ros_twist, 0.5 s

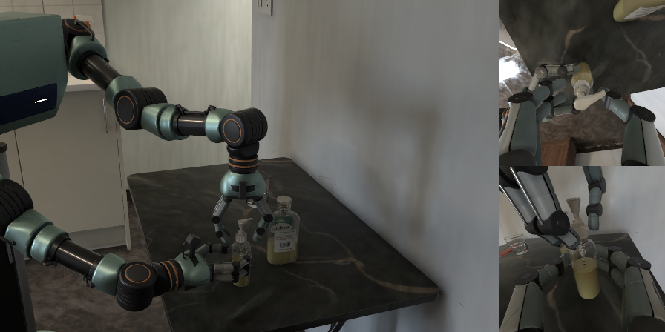R 657 62 846, 46 88 -5, 88 -47 -10, 33, tips 0 -23 145, 12 26 146, -12 29 146. L 664 64 894, -1 -3 -100, 89 45 -2, 47, tips 0 33 146, 12 -31 147, -12 -31 147. Camera 1106 -795 1427, -41 83 -36, 90 45 1

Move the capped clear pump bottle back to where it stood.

right_twist: {linear: {x: 0.000, y: 0.000, z: 0.000}, angular: {x: 0.00, y: 0.00, z: 0.00}}
right_gripper: {position: 0.018}
right_thumb: {thumb_x: 0.000, thumb_y: 0.000, thumb_z: 0.000}
right_index: {index_x: 0.000, index_y: 0.000, index_z: 0.000}
right_middle: {middle_x: 0.000, middle_y: 0.000, middle_z: 0.000}
left_twist: {linear: {x: 0.002, y: 0.006, z: -0.001}, angular: {x: 0.02, y: 0.08, z: 2.01}}
left_gripper: {position: 0.047}
left_thumb: {thumb_x: 0.000, thumb_y: 0.000, thumb_z: 0.000}
left_index: {index_x: 0.000, index_y: 0.000, index_z: 0.000}
left_middle: {middle_x: 0.000, middle_y: 0.000, middle_z: 0.000}
